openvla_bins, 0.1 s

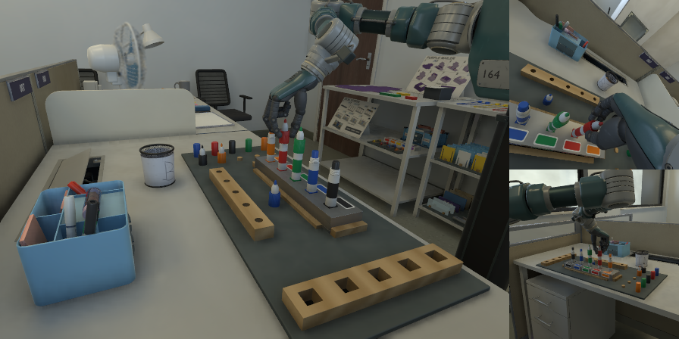R 72 -87 693, -2 93 36, -99 4 -15, 16, tips 15 33 126, 22 64 125, 3 63 123, -10 40 66, -21 39 59. Base. Camera 304, 3 -93 -36

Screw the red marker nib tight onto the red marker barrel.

127 128 128 126 167 143 2 128 128 128 128 128 128 128 128 128 128 128 128 128 128 128 128 128 128
